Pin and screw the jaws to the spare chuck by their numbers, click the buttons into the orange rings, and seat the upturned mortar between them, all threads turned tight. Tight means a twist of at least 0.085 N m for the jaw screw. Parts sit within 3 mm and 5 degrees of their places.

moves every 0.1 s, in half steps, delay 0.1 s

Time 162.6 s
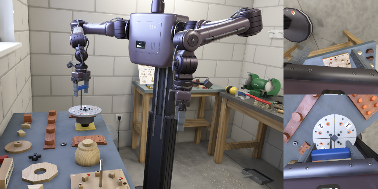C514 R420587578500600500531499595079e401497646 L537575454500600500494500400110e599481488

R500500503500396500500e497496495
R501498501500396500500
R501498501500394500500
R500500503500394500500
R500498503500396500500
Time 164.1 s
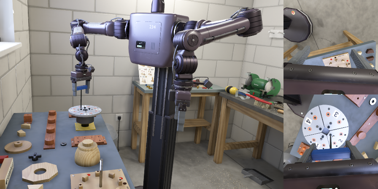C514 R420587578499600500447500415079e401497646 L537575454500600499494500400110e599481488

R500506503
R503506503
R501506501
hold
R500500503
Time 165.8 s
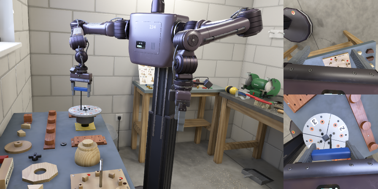C514 R420589578500600500404500526079e400497645 L538575454500600499494499400110e599481488

R501500501500608500500
R501500501500608500500
R500500503500608500500
R501500501500608500500e497498497
R501500501500608500500
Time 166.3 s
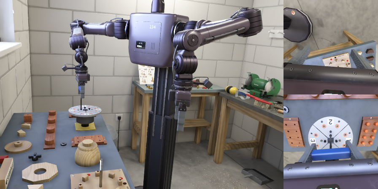C514 R420589578501600500482500598079e400497645 L537575454500600499494500400110e599481488

R501500501500606500500
R501500501500606500500
R501500501500608500500
R500500503500608500500e498498496
R500500503500606500500
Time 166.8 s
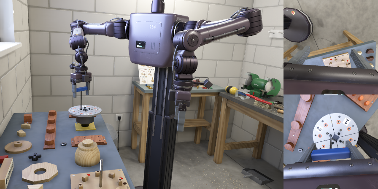C514 R420589578500600500575499566079e400498645 L537575454500600499494500400110e599481488

R500500503500608500500
R501500501500608500500
R501500501500606500500
R501500501500606500500
R500500503500608500500e497494495
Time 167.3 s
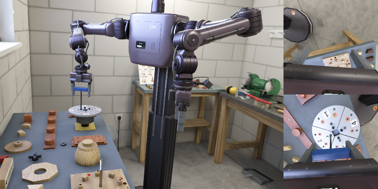C514 R420589578500600500598500480079e401498646 L538575454500600499494500400110e599481488

R500500503500604500500
R500500503500584500500
R500500503500562500500
R500498503500532500500
R501494501
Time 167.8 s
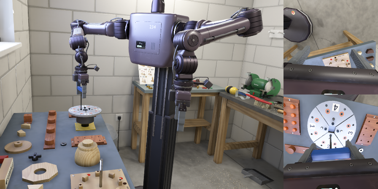C514 R420589578500600500550500413079e401498646 L538575454500600500494500400110e599481488

R501490501499490501500
R501486501499476501500
R500490503500462500500
R500496503500448500500
R501500501500426500500
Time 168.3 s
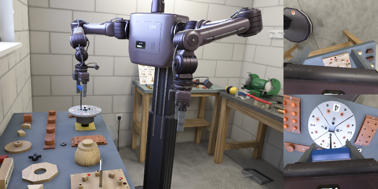C514 R420587578500600499561500421079e401497646 L538575454500600499494499400110e599481488

R501500501500406500500
R501500501500396500500
R500498503500394500500
R502498504500396500500
R503498503499396501500e497494495
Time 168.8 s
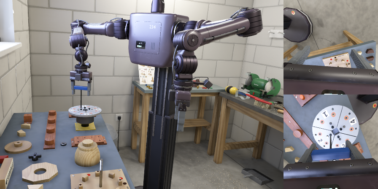C514 R420587578501600500600499495079e401498646 L537575454500600500494500400110e599481488

R501500501499394501500
R500498500500394500500
R500500503500394500500
R500500503500394500500
R500498503499396501500
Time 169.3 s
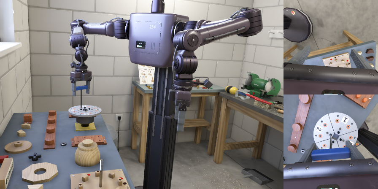C514 R420587578501600500557499582079e401497646 L537575454500600500494500400110e599481488

R501498501499396501500
R501498501500394500500e495494490
R501498501500394500500
R500498503500396500500
R502500504500396500500
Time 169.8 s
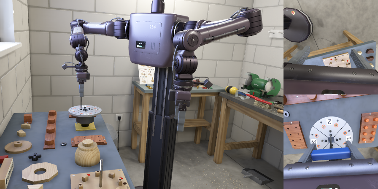C514 R420587578500600500453500588079e400497645 L537575454500600500494500400110e599481488

R500500503500394500500
R500500503500394500500
R501498501500396500500
R501498501499396499500e498494496
R501498501499394499500
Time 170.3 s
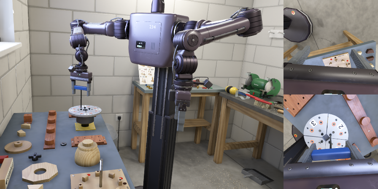C514 R420587578500600501402500518079e400497645 L537575454500600499494499400110e599481488

R500498503499394501500
R502500504500394500500
R501500501500398500500
R501500501500418500500
R501502501500442500500
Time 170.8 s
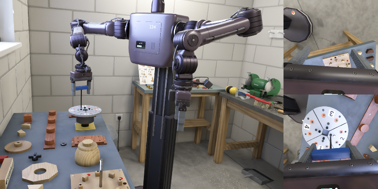C514 R420587578500600500432500427079e401497646 L538575454500600499494499400110e599481488

R500504503500468500500
R500506503
R500506503500498500500
R501506501
hold
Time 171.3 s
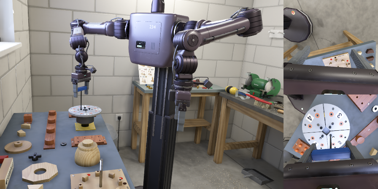C514 R420589578500600500455500410079e400497645 L537575454500600500494500400110e599481488

hold
R500500503500524500500
R500500503500550500500
R500500503500576500500e497498495
R500500503500596500500
